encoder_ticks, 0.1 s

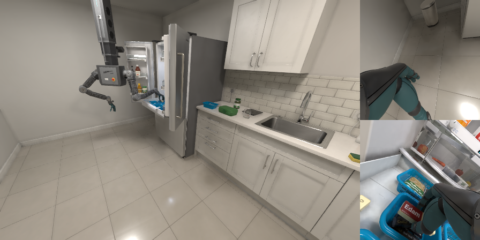R joints -18 14 35 113 7 -64 20, 369 -586 878, 5 -8 -100, 71 -70 10, 28, tips 15 21 125, 21 63 126, 4 64 126, -13 64 122. L joints -40 39 -28 117 -7 -53 51, 145 221 689, -35 0 -94, -94 0 35, 96, tips 15 12 123, 21 -106 124, 4 -106 125, -13 -107 122. Torso joints 514. Base. Camera -1749 -1280 1472, 90 16 -40, 18 -98 3
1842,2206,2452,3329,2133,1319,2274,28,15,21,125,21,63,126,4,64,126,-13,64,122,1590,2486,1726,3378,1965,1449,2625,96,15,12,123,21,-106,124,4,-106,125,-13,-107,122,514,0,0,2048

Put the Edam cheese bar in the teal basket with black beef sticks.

1840,2200,2448,3313,2128,1342,2273,13,15,35,123,20,55,124,4,61,125,-13,62,121,1590,2486,1726,3378,1966,1449,2624,96,15,12,123,21,-106,124,4,-106,125,-13,-107,122,515,0,0,2048
